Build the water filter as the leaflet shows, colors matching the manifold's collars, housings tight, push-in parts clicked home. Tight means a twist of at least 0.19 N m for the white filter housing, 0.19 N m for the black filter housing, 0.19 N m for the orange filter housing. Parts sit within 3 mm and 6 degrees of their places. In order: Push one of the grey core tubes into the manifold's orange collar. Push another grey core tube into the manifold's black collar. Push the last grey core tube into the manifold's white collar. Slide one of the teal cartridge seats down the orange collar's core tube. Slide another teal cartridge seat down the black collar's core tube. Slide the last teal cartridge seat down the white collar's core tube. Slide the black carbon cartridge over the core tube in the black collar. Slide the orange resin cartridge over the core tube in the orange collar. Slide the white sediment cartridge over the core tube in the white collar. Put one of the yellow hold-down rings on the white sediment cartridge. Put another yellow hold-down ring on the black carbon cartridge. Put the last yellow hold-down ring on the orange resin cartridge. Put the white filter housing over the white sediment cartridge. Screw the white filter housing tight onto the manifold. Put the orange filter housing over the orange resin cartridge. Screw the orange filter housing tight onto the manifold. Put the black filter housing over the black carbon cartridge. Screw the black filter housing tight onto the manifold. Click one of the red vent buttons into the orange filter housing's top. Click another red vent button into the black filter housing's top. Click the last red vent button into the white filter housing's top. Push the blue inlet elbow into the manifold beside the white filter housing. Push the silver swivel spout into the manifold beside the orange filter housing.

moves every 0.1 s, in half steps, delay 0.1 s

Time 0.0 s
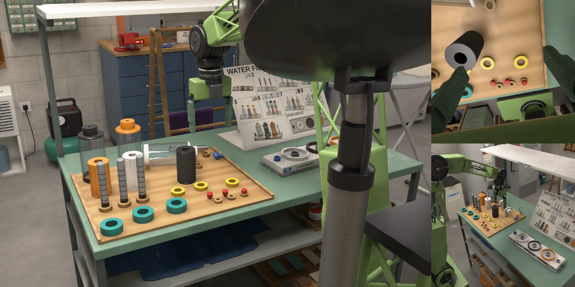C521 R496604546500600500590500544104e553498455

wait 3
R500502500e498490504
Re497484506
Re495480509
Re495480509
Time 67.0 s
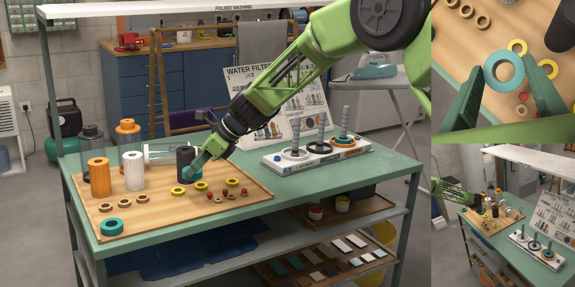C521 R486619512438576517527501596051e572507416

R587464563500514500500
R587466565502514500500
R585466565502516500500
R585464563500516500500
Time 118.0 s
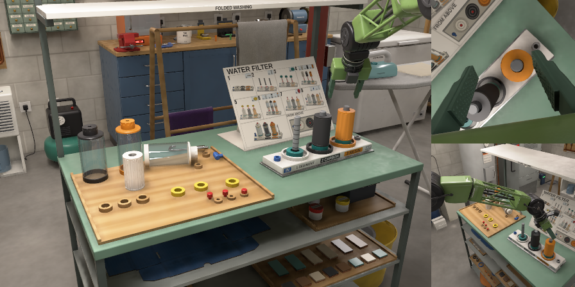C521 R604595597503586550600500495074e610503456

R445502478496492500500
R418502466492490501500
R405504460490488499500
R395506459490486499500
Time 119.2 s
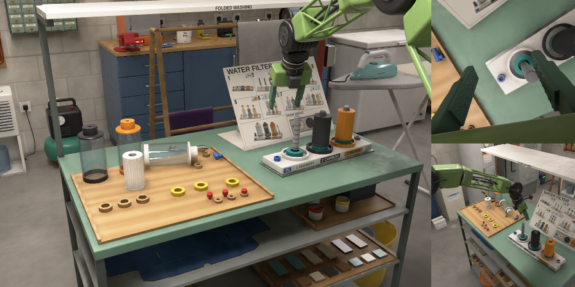C521 R547598573493594533598499521074e581500448

R397504457492486499500
R397504457490486497500
R397506459490486497500
R397506457490486497500
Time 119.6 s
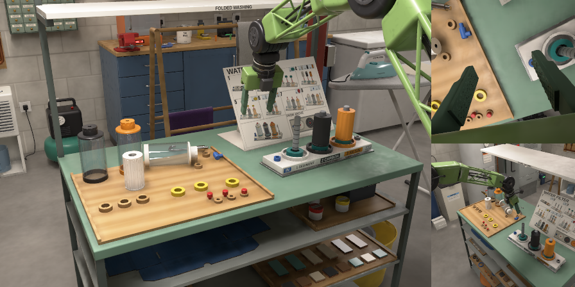C521 R525599564492596526595499531074e570502446

R397506457492488497500
R397508457492486497500
R399508456490486497500
R399510456490486497500
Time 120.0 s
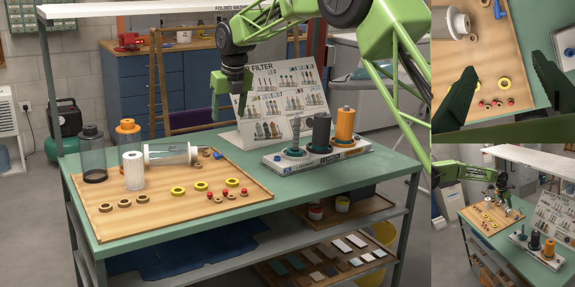C521 R505600556492598520592499540074e560505444

R397514459492486497500
R399514456492486497500
R401516456491486495500
R399520458491486495500
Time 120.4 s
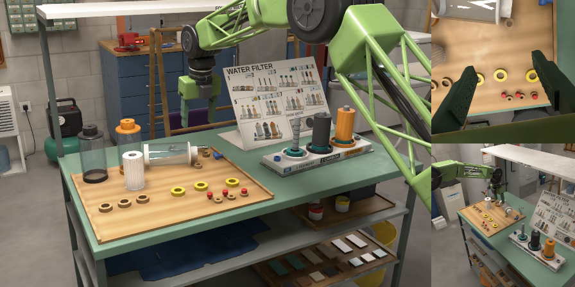C521 R481603545494599512587500550074e544514443

R399522458491486495500
R401522458491486495500
R401524458493486495500
R401524460494486497500
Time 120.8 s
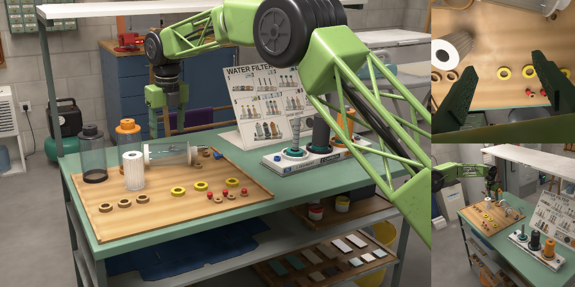C521 R460607536497600505581499559074e529525443

R409526461494488497500
R433532473494492497500
R458534482496494496500
R483524494
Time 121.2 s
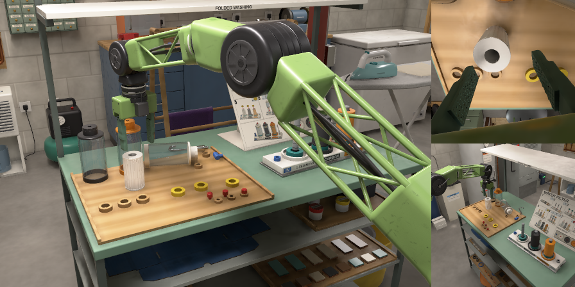C521 R443614529500600500576500565074e518537443

hold
R500500500
R500500500
R500502500
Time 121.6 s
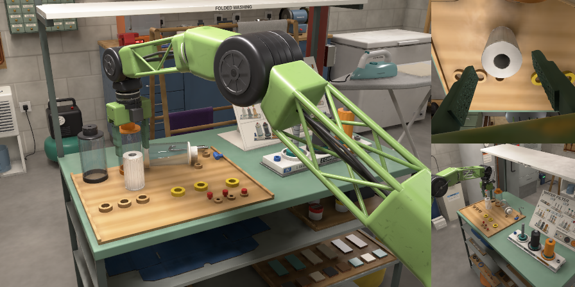C521 R441615529500600500575500566074e518537443

R500514500
R498530500
R498536500
R500534500
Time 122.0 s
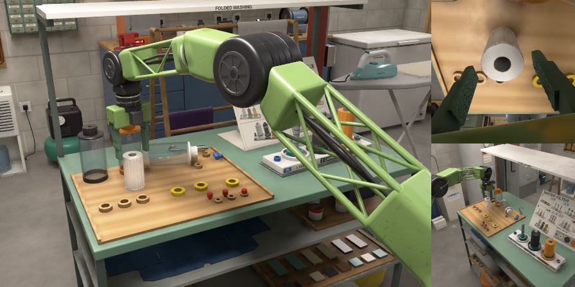C521 R441619528500600500575500566074e517538443

R500526500
R500522502
R500512500
hold
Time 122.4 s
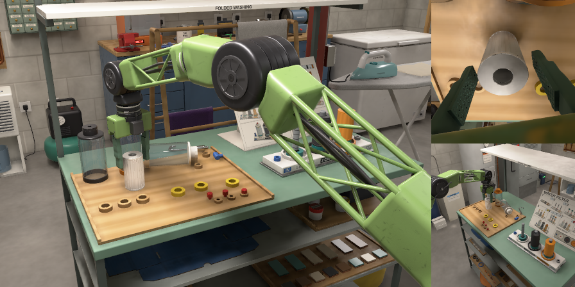C521 R441625529500600500575500566074e517540444

hold
R500500500500500502470
hold
R500498500500500500500
